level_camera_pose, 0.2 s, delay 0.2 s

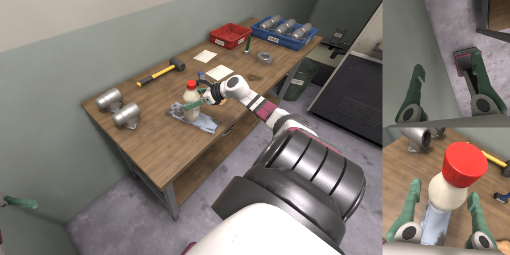R 5 505 580, -74 57 35, 43 0 90, 100. L -516 559 123, 0 100 0, 69 0 72, 100. Camera 626, 0 77 64, 100 0 0
R501626395426557535543500590100 L371640281500600500569500572100

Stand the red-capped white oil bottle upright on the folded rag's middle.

R515622389
